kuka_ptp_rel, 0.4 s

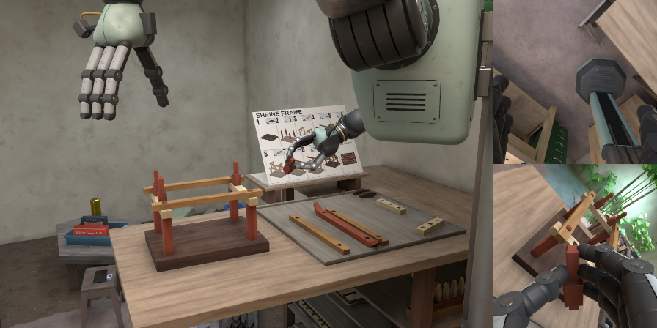R joints 55 100 -107 121 12 21 92, 419 -329 246, 62 66 -42, 66 -15 74, 6, tips 0 -15 145, 23 11 147, 0 9 147, -23 13 147. L joints -15 138 28 121 -67 41 -122, 429 315 486, 0 0 -100, 0 -100 0, 126, tips 0 76 145, 23 -74 147, 0 -74 147, -23 -74 147. Torso joints 926. Base. Camera -62 863 559, 46 -86 -24, -89 -46 -3

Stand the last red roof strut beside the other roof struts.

R: PTP_REL {A1 -0.17, A2 -9.15, A3 -1.88, A4 -3.92, A5 11.52, A6 -1.45, A7 30.31}
R: GRIP(0.0)
